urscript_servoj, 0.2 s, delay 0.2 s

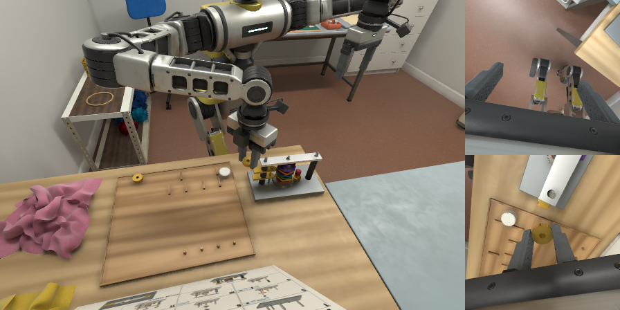R joints 103 56 -104 111 -84 85 -50, 416 -239 135, 0 0 -100, 97 24 0, 28. L joints 111 49 -87 116 111 -101 69, 362 178 256, 0 0 -100, 0 -100 0, 110. Torso joints 355. Base. Camera 741 -510 571, -59 40 -71, 54 84 2
servoj([1.8029, 0.9733, -1.8100, 1.9299, -1.4664, 1.4859, -0.8729]) # right
rq_move(190) # right
servoj([1.9328, 0.8599, -1.5154, 2.0288, 1.9334, -1.7560, 1.2113]) # left
rq_move(0) # left
set_torso([0.355])
set_base([0.000, 0.000, 0.0000])

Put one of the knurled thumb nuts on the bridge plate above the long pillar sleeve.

servoj([1.8257, 0.7484, -1.7410, 1.7947, -1.3851, 1.5333, -1.5494]) # right
rq_move(253) # right
servoj([1.9364, 0.8590, -1.5128, 2.0250, 1.9380, -1.7600, 1.2100]) # left
set_torso([0.353])
set_base([0.000, 0.000, -0.0001])
